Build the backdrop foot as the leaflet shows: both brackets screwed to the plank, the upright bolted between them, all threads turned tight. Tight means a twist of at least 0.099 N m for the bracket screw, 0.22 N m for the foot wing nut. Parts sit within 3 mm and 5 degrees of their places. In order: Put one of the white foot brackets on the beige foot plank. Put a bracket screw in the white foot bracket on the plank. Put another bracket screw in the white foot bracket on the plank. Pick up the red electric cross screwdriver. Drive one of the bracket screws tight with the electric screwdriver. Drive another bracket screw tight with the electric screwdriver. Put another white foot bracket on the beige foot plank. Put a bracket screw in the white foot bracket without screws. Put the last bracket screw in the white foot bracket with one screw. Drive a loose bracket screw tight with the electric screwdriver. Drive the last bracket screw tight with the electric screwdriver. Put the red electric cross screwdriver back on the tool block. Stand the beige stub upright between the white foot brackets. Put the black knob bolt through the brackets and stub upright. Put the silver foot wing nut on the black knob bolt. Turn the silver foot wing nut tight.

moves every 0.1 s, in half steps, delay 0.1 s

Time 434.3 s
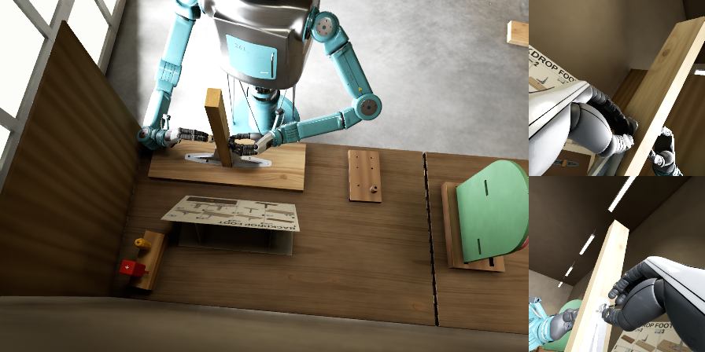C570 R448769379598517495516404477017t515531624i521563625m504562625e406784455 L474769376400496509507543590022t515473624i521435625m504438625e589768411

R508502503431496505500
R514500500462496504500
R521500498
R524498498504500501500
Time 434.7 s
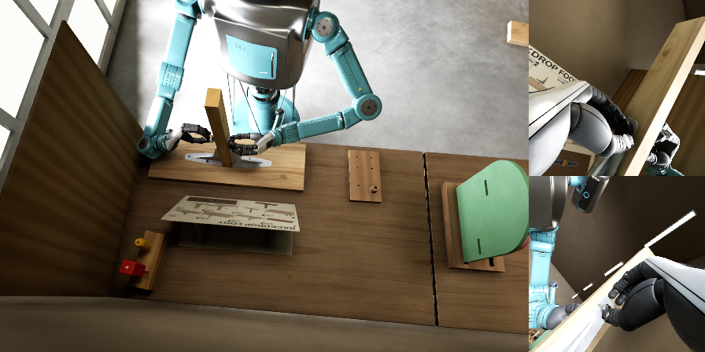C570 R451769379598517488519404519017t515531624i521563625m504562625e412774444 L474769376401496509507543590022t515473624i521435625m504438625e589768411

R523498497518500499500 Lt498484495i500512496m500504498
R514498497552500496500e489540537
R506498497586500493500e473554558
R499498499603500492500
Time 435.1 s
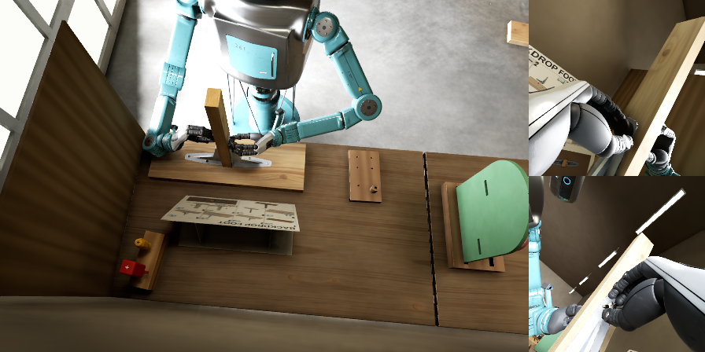C570 R455769379598518493517402493017t515531624i521563625m504563625e412779448 L474769376401496509507543590022t514473624i521435625m504438625e589768411

R499496496607500491500
R500498494607500491500t501501501
R499498496607502491500e431496550
R499500496607502491500
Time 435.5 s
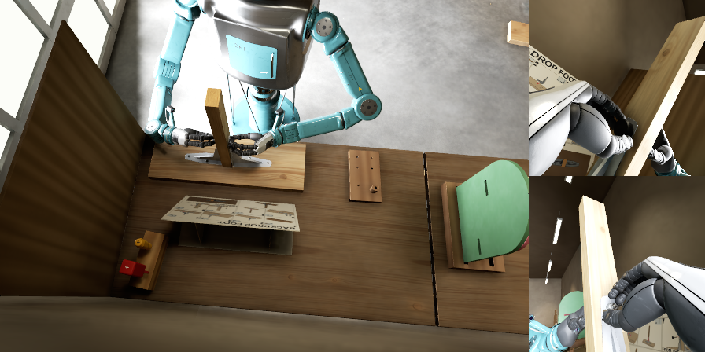C570 R455768378599512506513435425019t513529624i521563625m504564625e404787461 L474769376401496509507543590022t514473624i521435625m504438625e589768411

R500502494607502491500t503502500
R500502494607500491500t504502500e418428506
R500504494607500491500
R501506496607502494500t505503499 Lt501483496i499510497
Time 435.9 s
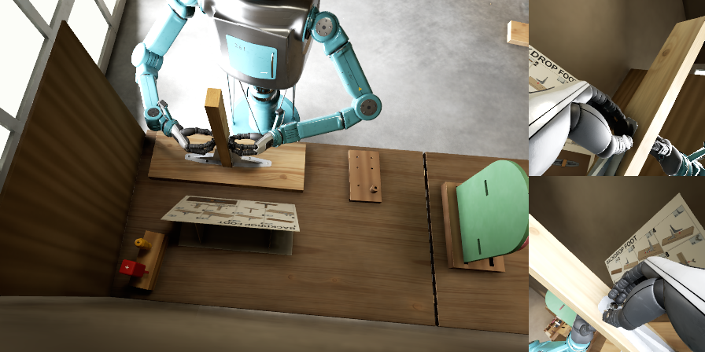C570 R454768377599498511511506401019t513529625i521563625m504565626e387778466 L474769376401496509507543590022t514474624i521435625m504438625e589768411

R500506497607502494500m500497499
R499506499607500494500t505503499e477412466
R500506500607500494500
R500504500607500494500m499497499
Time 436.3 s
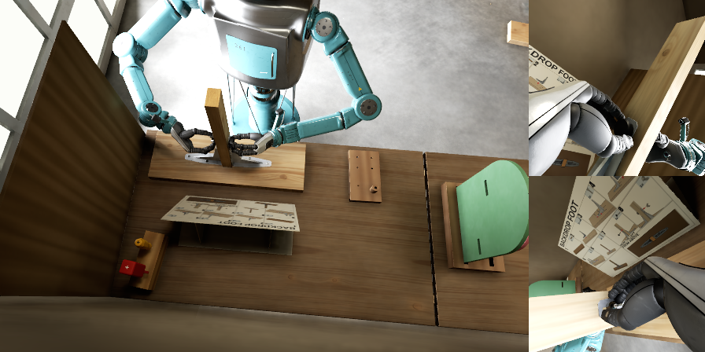C570 R454769377599487504513575435018t516531624i521563625m504564625e378759461 L474769376401496509507543590022t514473624i521435625m504438625e589768411

R500504500606500492500e521448453
R500506500606500492500m499497500
R500504503599500494500m500497500
R500502503562500497500t501502499
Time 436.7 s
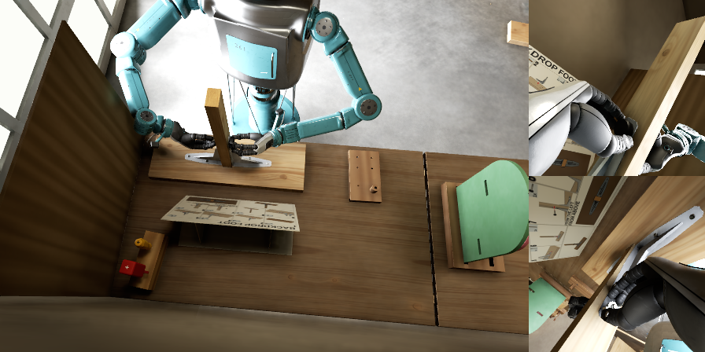C570 R454770376598483489519597514018t516530624i521563625m504563626e384747449 L474769376401496509507543590022t514473624i521435625m504438625e589768411

R500500500523500500500m500497499
R500498500
Rt501503500m500497499
hold
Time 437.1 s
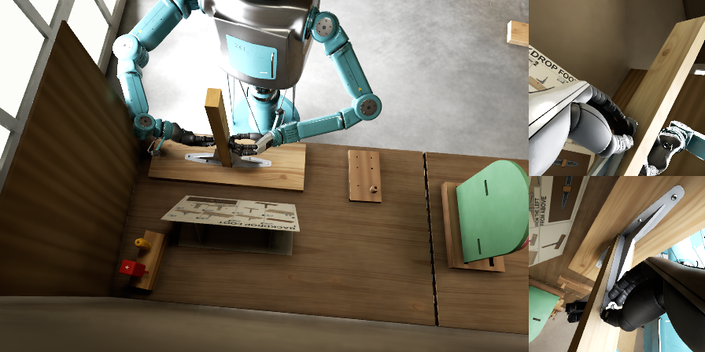C570 R454770376598484488519595524018t516530624i521563625m504563626e385746447 L474769376401496510507543590022t515473624i521435625m504438625e589768411

hold
R490498499462500502500
R482496499422500505500
R473496499398500506500m500498498
R473494499388500508500t499499500m500500499
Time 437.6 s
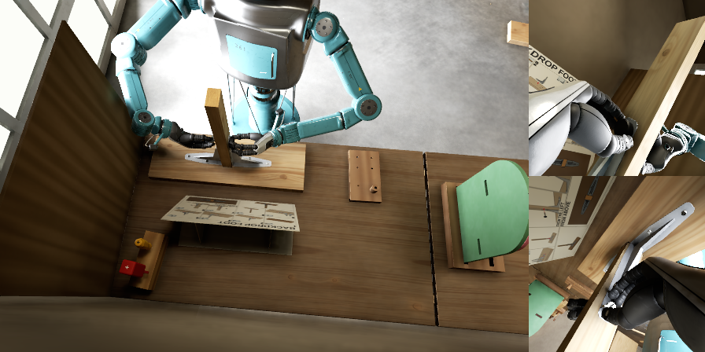C570 R452769376598483493517598497015t516532624i521563625m504561625e381748452 L474769376401496510507543590022t514473624i521435625m504438625e589768411

R482494501384500509500t499498500m500502500
R494494503384500509500e493564550
R500494503385500508500t499499500m500502501
R501496501384500506500
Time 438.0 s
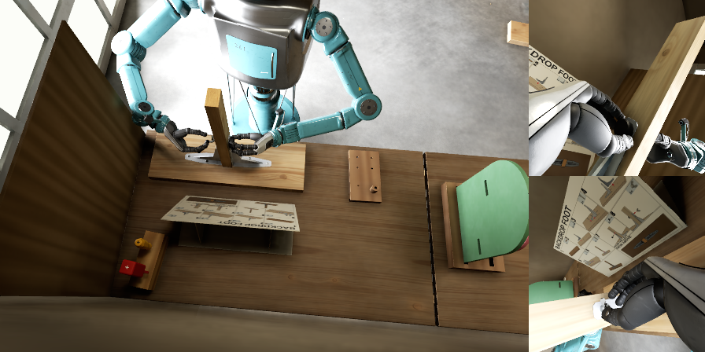C570 R449768377599489506512564424016t516531624i521563625m504562625e377760463 L474769376401497510507543590022t514473624i521435625m504438625e589768411

R501498504384500506500
R501498504384500506500e571590505
R500498506384500506500
R503500506384500506500
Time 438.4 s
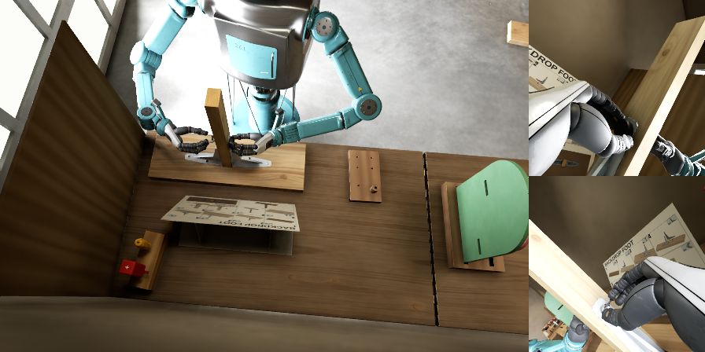C570 R449768378599504510510484402017t515531624i521563625m504563625e387779467 L474769376401497509507543590022t514473624i521435625m504438625e589768411

R504502507383500508500
R504502507383498508500e566496439
R503504506384498509500e551468429
R503504506388498508500
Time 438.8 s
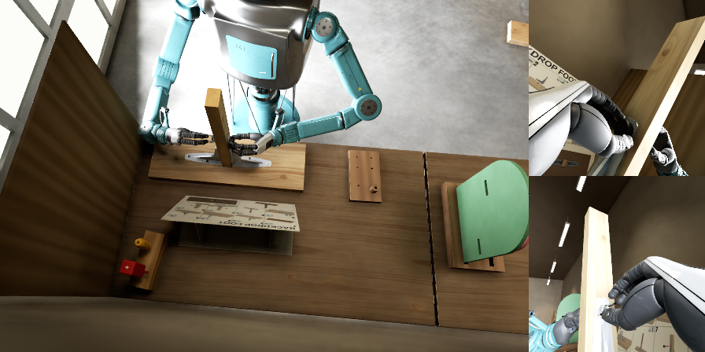C570 R449768379599515501513416448017t515531624i521563625m504563625e404786459 L474769376401496509507543590022t514473624i521435625m504438625e589768410

R506502506407498506500
R508500503431498505500
R516500501462498504500
R523498500 Lt502483495i500511497m500504499
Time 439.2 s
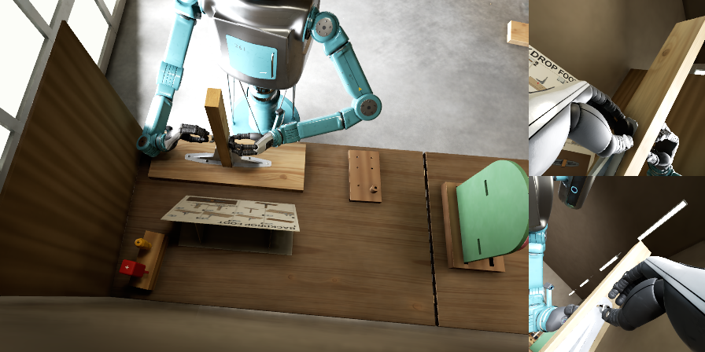C570 R449769379598516489518402513017t515531624i521563625m504563625e411776446 L474769376401496509507543590022t514473624i521435625m504438625e589768411

R527500498504498501500
R523500497517498500500
R513498496551500497500e489536534
R504496496588500494500e475552560
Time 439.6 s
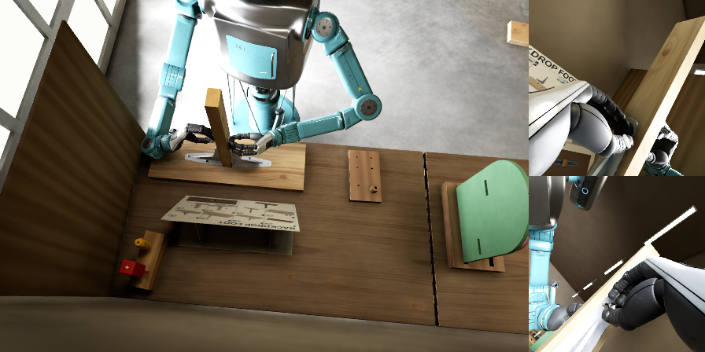C570 R454769379598517490518403514017t515531624i521563625m504563625e413777445 L474770376401497509507543590022t515473624i522435625m503438626e589768411

R500496497605500491500
R499496496607500491500
R499498496607500491500e444518560
R500500494607502491500
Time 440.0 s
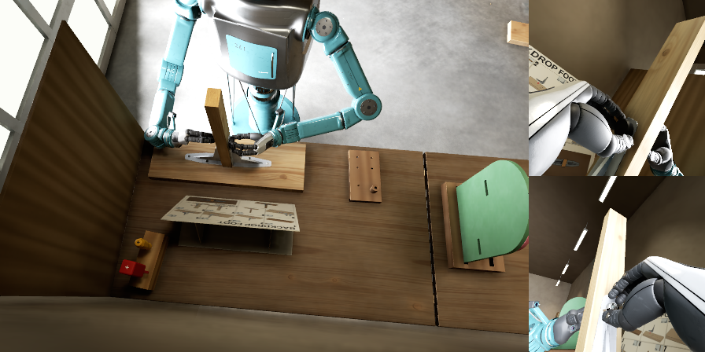C570 R455768379599515504514422439019t513529624i521563625m504564625e403787461 L474770376401496509507543590022t515473624i522435625m503438626e589768411

R500500494607502491500t503502500
R500502494607502491500m500498500e417450524
R500502494607502491500t504502500
R500504497606500492500
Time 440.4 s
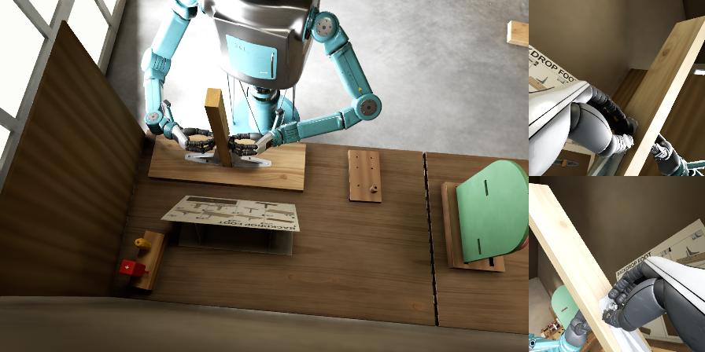C570 R455768378599504510510478403019t513529625i521563625m504564626e391782466 L474770376401496509507543590022t515473624i522435625m503438626e589768411

R500504497606500492500t505503500m500497499
R500504497607500494500e457402472
R501506499607500494500
R501506499607502494500
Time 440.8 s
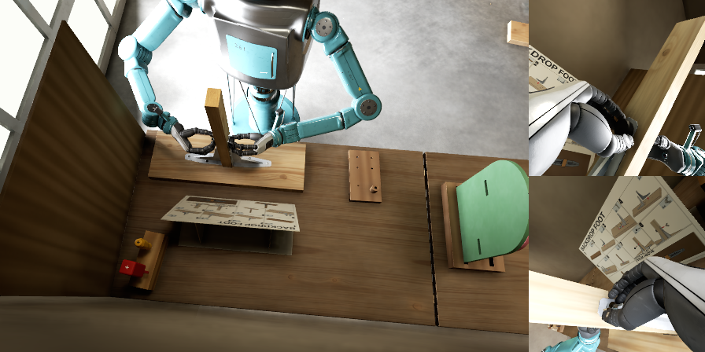C570 R454768377599491508512552415018t514530625i521563625m504565626e379763463 L474770376401496509507543590022t515473624i522435625m503438626e589768411

R500506500607502494500t503502499m500496498
R500504500607500494500e521446453
R501504501606500492500
R500502503599500494500m500497499
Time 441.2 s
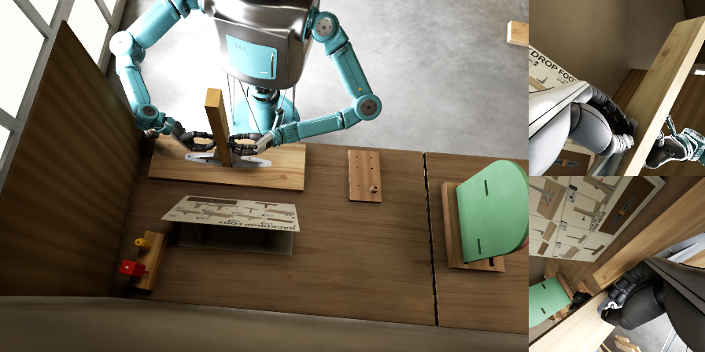C570 R454769376598483496516596478018t516530624i521563625m504563625e380750454 L474770376401496509507543590022t515473624i522435625m503438626e589768411

R499502501562500497500
R500500500
R500500500503500500500
hold
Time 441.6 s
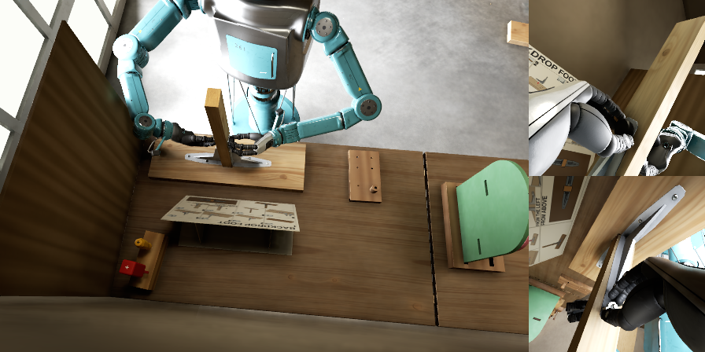C570 R454770377598484488519595524018t516530624i521563625m504563625e385746448 L474770376401496509507543590022t515473624i522435625m503438626e589768411

Rt501502500
hold
R499500499494500500500
R490498499462500502500
R482496499425500505500
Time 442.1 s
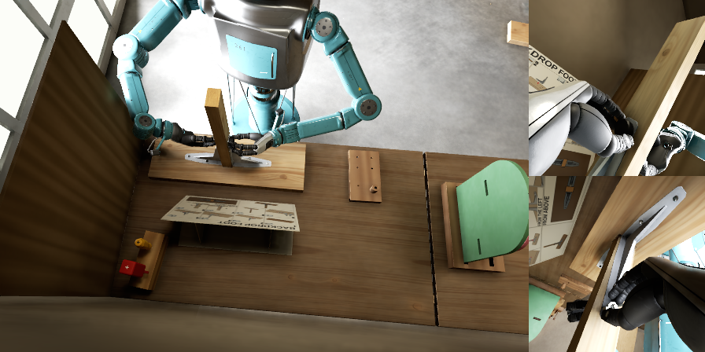C570 R454770376598483489519596519017t516531624i521563625m504563625e385746448 L474770376401496509507543590022t515473624i522435625m503438626e589768411

R472496500401500506500
R473494502390500509500t499500500m500501501
R483494500384500509500t499499500m500502501e476552555
R496492501384500509500e495564545
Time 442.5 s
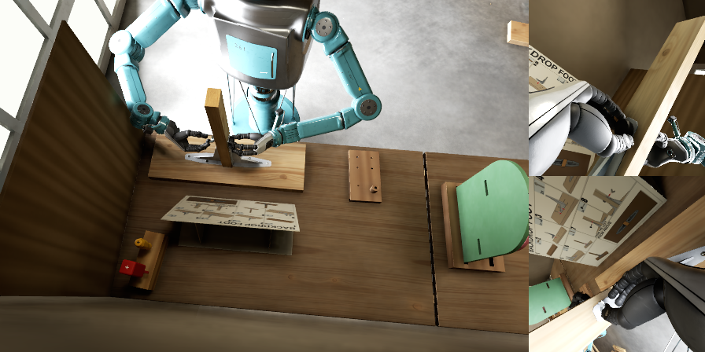C570 R449769377599485501513584448015t516532624i521563625m504561625e377753458 L474770376401497509507543590022t515473624i522435625m503438626e589768411

R500494503385500508500t499499500e514580540
R501494504384500506500m500501500
R501496504384500506500
R501498504384500506500
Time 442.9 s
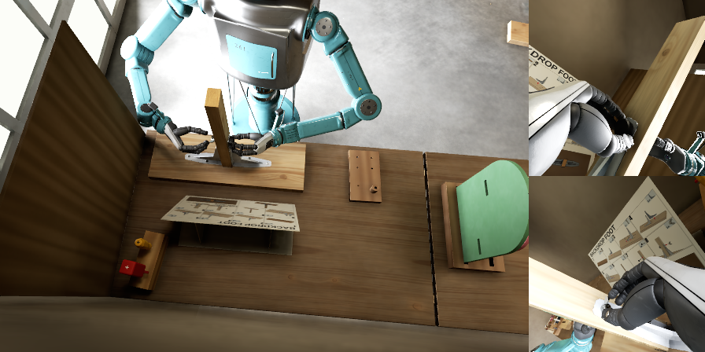C570 R449768378599498510510516402017t515531624i521563625m504563625e380769467 L474770376401497509507543590022t515473624i522435625m503438626e589768411

R501500504384500506500e582574488
R503500506384500506500
R501500507384500509500
R504502507384498509500
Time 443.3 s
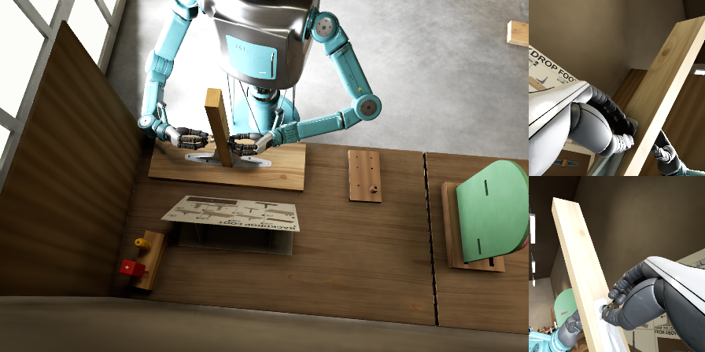C570 R448768379599513503512429431017t515531624i521563625m504563625e400786462 L474770376401497509507543590022t515473624i522435625m503438626e589768411

R504504507383498508500
R506504506385498508500
R504502504405498507500
R508500503432496506500
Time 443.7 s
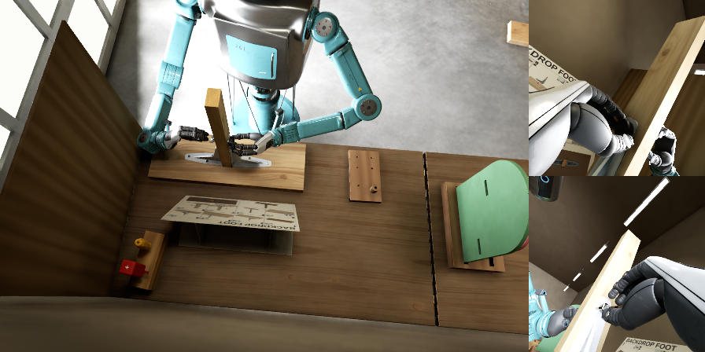C570 R449769379598517491516401496017t515531624i521563625m504563625e409781451 L474770376401496509507543590022t515473624i522435625m503438626e589768411

R516500501462498504500
R523498500
R525498500504498501500e501506504
R524498498514498500500
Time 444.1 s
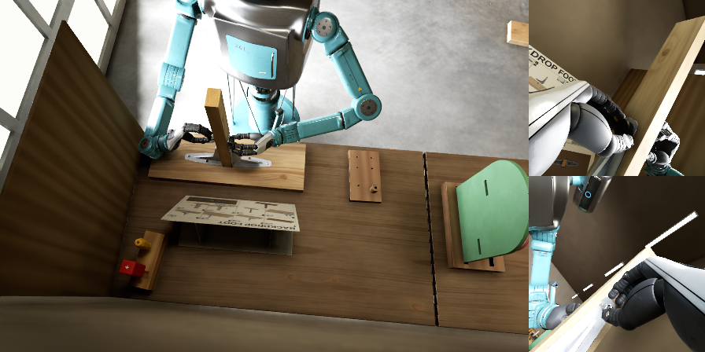C570 R452769379598516488518404519017t515531624i521563625m504563625e413775444 L474769376401496509507543590022t515473624i522435625m503438626e589768411

R514496503527500498500
R504492507540500497500
R497486508552500496500
R497484506561500495500
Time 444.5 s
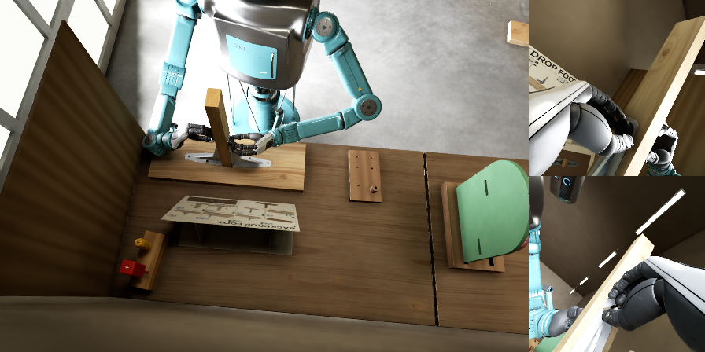C570 R455768380598518493517402496019t513529625i521563625m504563625e412781449 L474770376401496509507543590022t515473624i522435625m503438626e589768411

R499486504549500496500
R499490501531500497500t505505499
R499494501514500497500
R499496501t506507499
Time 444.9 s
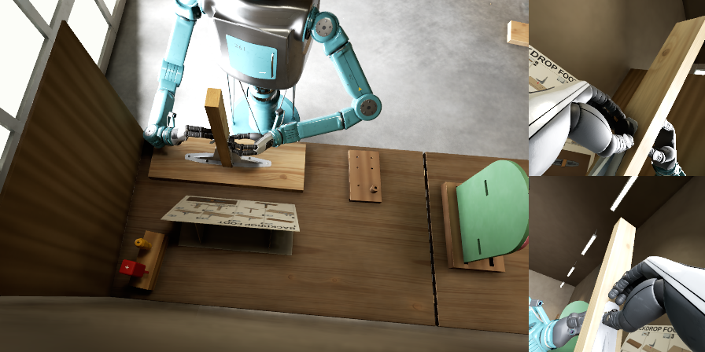C570 R454766381599517498515407465021t511527625i521563625m504563625e408786457 L474769376401496510507543590022t516473624i522435625m503438626e589768411

R499496501501500499500t507507499
Rt507508499
Rt507508498
R500496500503500500500t507508498
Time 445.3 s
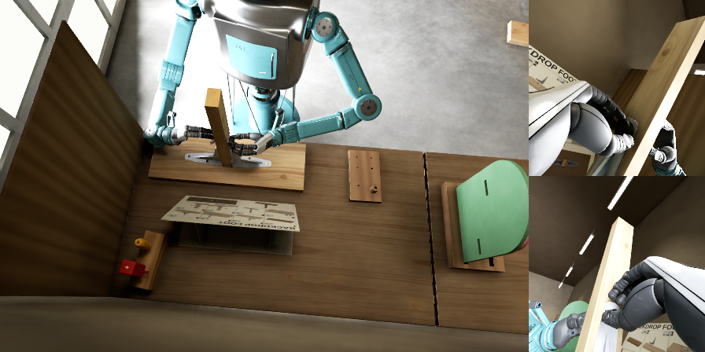C570 R454766381599516498515408465020t514529625i521563625m504563625e408786457 L474769376401496510507543590022t516473624i522435625m503438626e589768411

R500494497525500497500t506508498e483502511
R500494494547500496500
R499494496542500497500
R499496496524500498500t503507499
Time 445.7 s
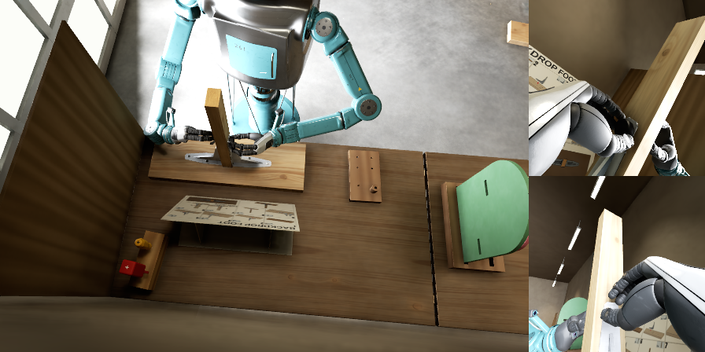C570 R454765380599515502513417446018t517530624i521563625m504563625e405787459 L474769376401496510507543590022t516473624i522435625m503438626e589768411

R500498497510500499500 Lt499483495i499512496m501504498
hold
R500498500
Rt502506498
R501498499506500500500t501506498
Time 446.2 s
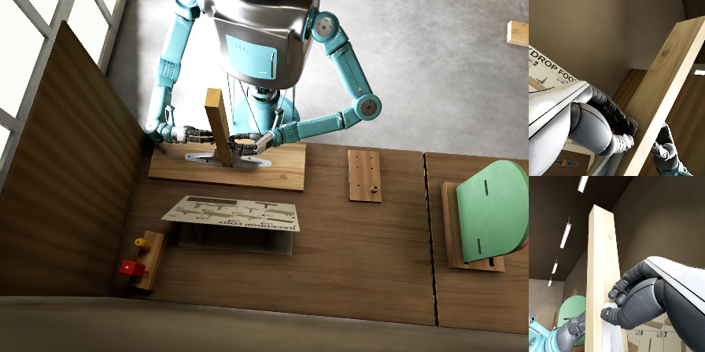C570 R454765380599514503513421440017t517531625i521563625m504563625e404787461 L474769376401496509507543590022t515473624i522435625m504438625e589768411

R500498494527500498500
R500496492545500497500
R499496493542500497500t500506499
R499498496525502497500
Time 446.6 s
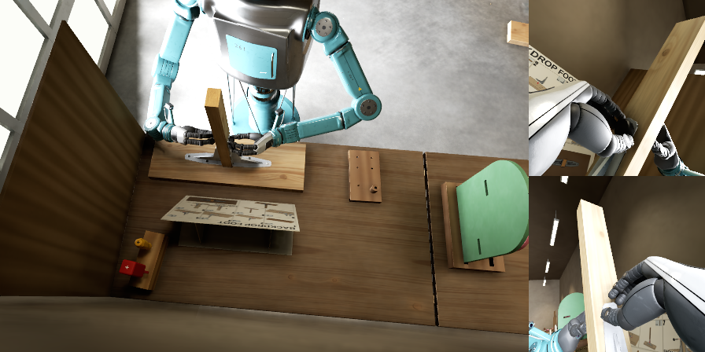C570 R454765379599512505512433427018t517531624i521563625m504563625e401787462 L474769376401496509507543590022t515473624i522435625m504438625e589768411

R500500497511502500500
R500500497503500500500
R500498497
hold
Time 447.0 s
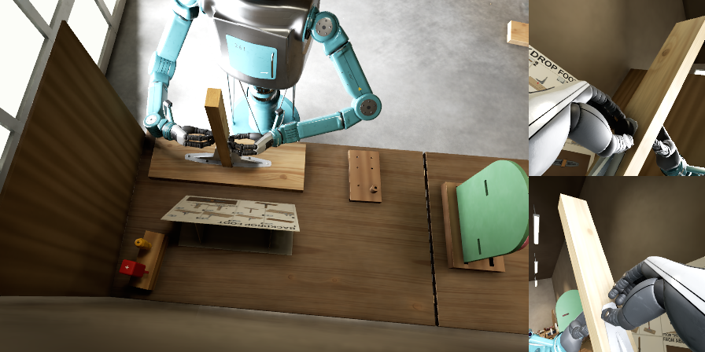C570 R454765378599510506511442419018t516530625i521563625m504563625e399786464 L474769376401496509507543590022t515473624i522435625m504438625e589768411

R501498499503500500500
R500500494525500500500t500507498e476486504
R499500490547500498500
R500500492542500497500
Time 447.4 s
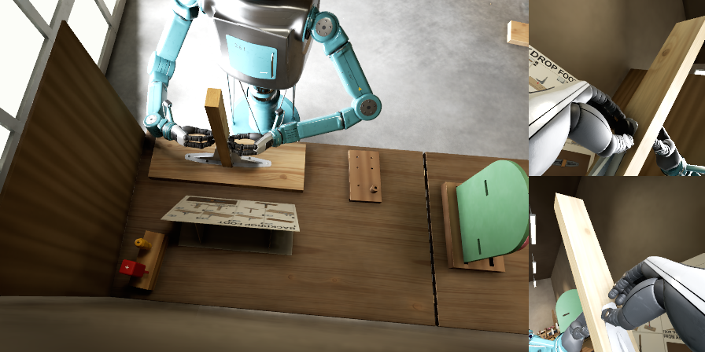C570 R454765378599509508511453412018t516530625i521563625m504563625e395784464 L474769376401496509507543590022t515473624i522435625m504438625e589768411

R500500494525502497500
hold
R499500496503500500500
hold
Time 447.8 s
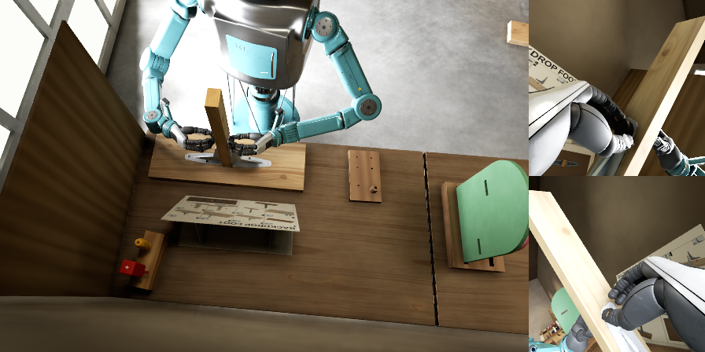C570 R454765377600505508510468406018t515531624i521563625m504563625e392782465 L474769376401496509507543590022t515473624i522435625m504438625e589768411

R500500497
R500500497503500500500
R499502493525500500500
R500502489547500498500
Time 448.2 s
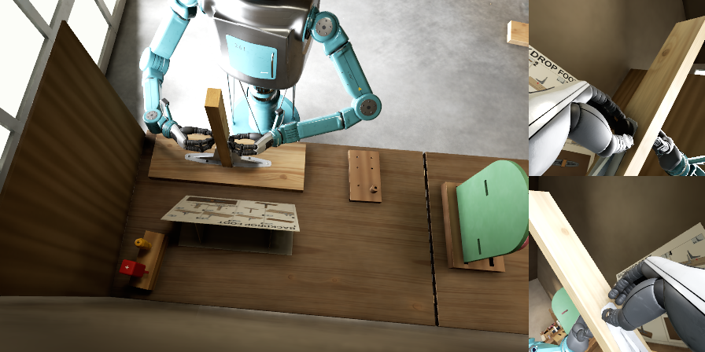C570 R454765377599505509510469405018t515530624i521563625m504563625e392782465 L474769376401496509507543590022t515473624i522435625m504438625e589768411

R499502490541502498500e467466496
R499502493524502498500t502509498e480476497
Rt503511498
R500500494503500500500
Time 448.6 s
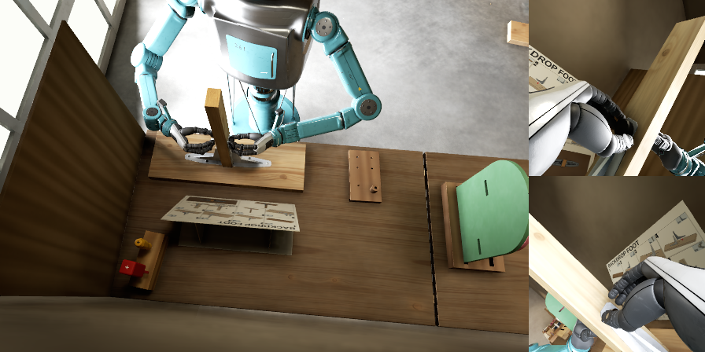C570 R454765376600501510510495401020t513528625i521563625m504563625e386776465 L474769376401496509507543590022t515473624i522435625m504438625e589768411

Rt504512497
hold
R500500494504502501500t504513497
R499502490527502498500t504513497
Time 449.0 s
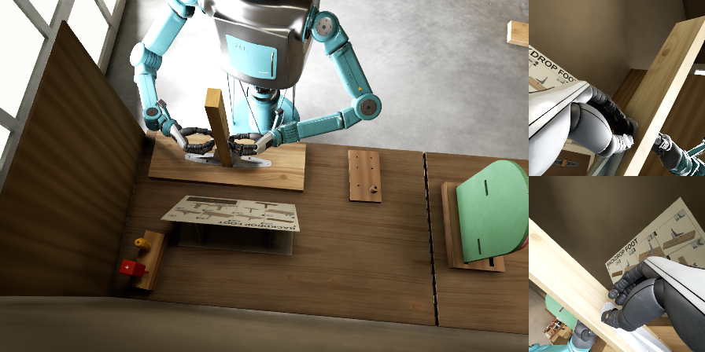C570 R454765376599500510510497401020t514528625i521563625m504563625e386775465 L474769376401496509507543590022t515473624i521434625m504438625e589768411

R499504487545500497500t504514497
R497504489541500498500t505515496
R499502490525502500500
R499500493511502500500t506516496
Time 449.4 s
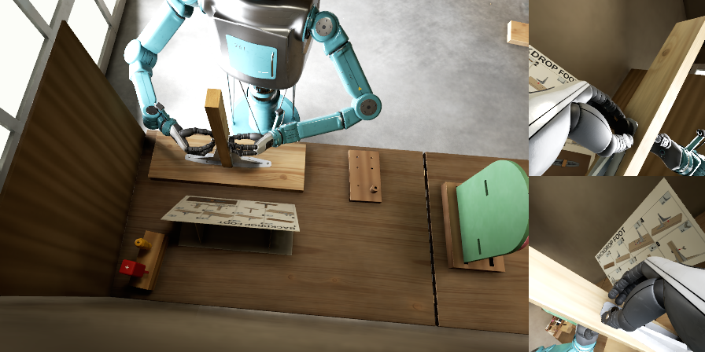C570 R454766376599496510510523403021t513527625i521563625m504563625e382769463 L474769375400496509507543590022t515472624i521434625m504438625e589768411

Rt507517495
Rt507518495
R497498492
Rt508519495 Lt500481494i499515495m501505498
R499498490 L501500504t501474491i499520493m501508497
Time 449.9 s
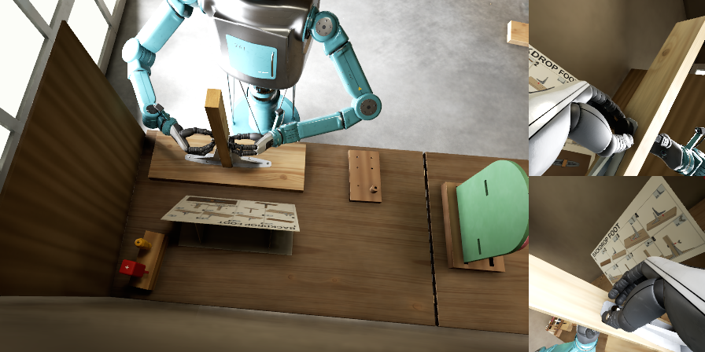C570 R454766376599496510510525404020t513528625i521563625m504563625e382769463 L474769375400496509507543590022t516472624i521434625m504438625e589768411

R499498490t508519495 Lt501474490
R497498489t508519494 L501500507
R499496487t509520494 L501500510i499521493
Lt501475491i499522492m501509497
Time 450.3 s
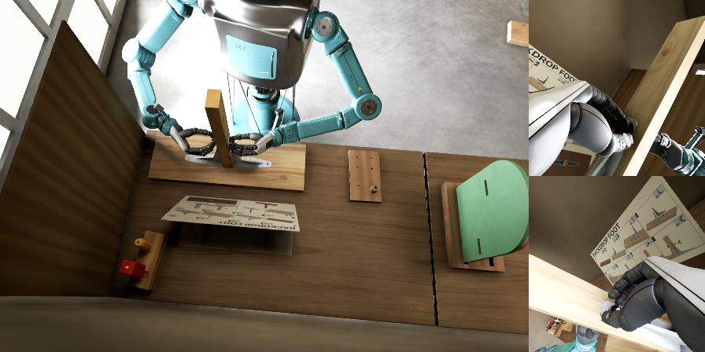C570 R454766375599496510510526404020t514528625i521563625m504563625e382769463 L474770375400497509506542590021t516471624i521433625m504437626e589768411

Rt509521494
Rt509522493
Rt509523493
Rt510523493
R497498489t510524493 L501500510
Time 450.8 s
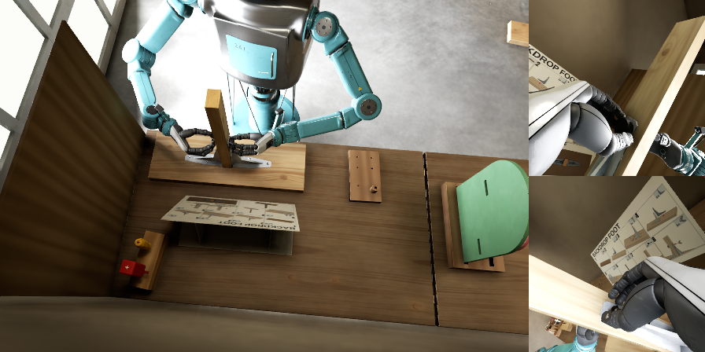C570 R454766375599496510511526404020t514528625i521563625m504563625e382769463 L474770375400496508506542590021t516470624i522433626m504437626e589768411

R499498487 L500502511
R499496487t510525492 L500504511
R497496486 L501504513
Rt510526491 Lt499477491i498524491m500511495
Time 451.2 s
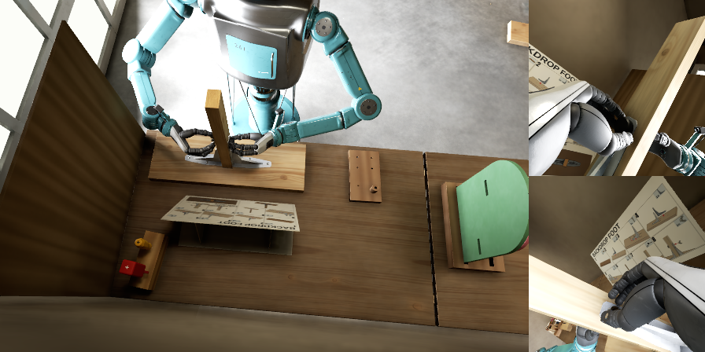C570 R454766375599496510511526404021t515527625i521563625m504563625e383769463 L474770376400496508506542590021t517469624i522432626m504436626e589768411

Rt510527491
hold
Rt510528490
Rt510525491i500503500m500503500 Lt499483494i498519494m501509497
R497498492t509519492i500508500m500509500 L501502507t500494498i499507498m501503499
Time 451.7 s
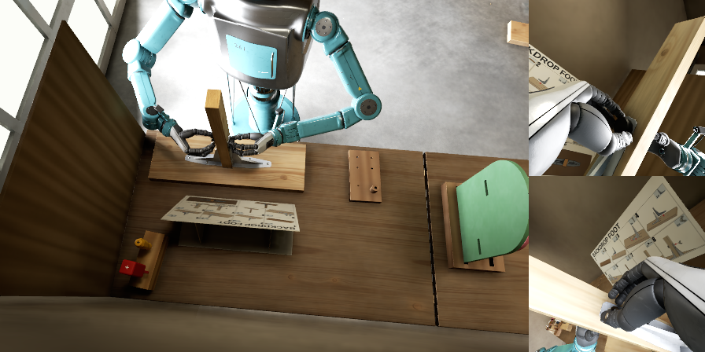C570 R454766375599496510511525404021t515527625i521563625m504563625e383769462 L474770376400496508506543590020t516469624i522431626m503436626e589768411

R497498494t509513494i500513500m500513500 L501502504t500501500i500499500m500499500
R497498497t508510495 L501500499t500502500i501499500m500499500
R494500500t508507496i500506500 L501498496t500502500i501500500m500499500
R494500500t506504498 Lt500502500i500499500m500498500
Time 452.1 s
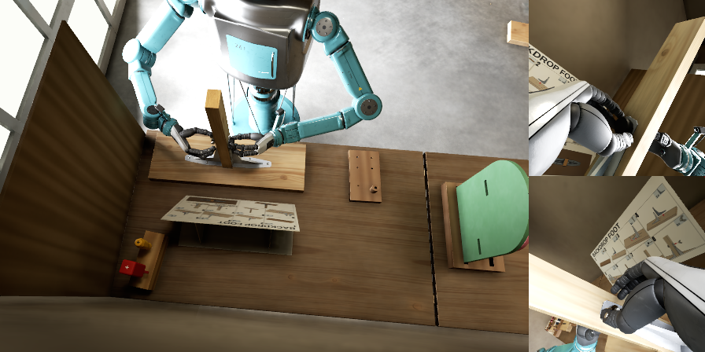C570 R455766375599496509510525404031t518529623i521576625m504576625e382769463 L475770376400496509507543590025t516471624i522429626m503434627e590768411

R492498497t505501499 L503500497t500505500i500496500m500493499
R482502501t500495501 L521500498t499513501i499491500m501488499
R469500506t498493502 L542498500t499516500i499490499m501487499
R465496524t494489503e476492527 L558490515t499511500i499494499
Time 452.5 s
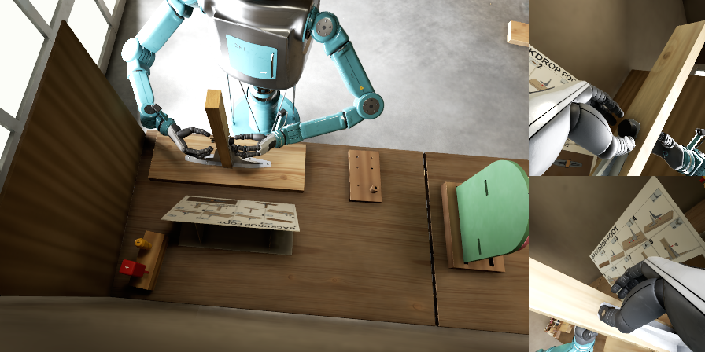C570 R451766375600496509509525404032t523529622i521576625m504577625e381769464 L478770375401496509507543590040t516479624i522423626m503425626e591767411

R466490545t493490502 L565480531m501496500
R478482568t494492501 L562470548t500501500
R490476581 L558464555i500501500
R498474585 L545470548
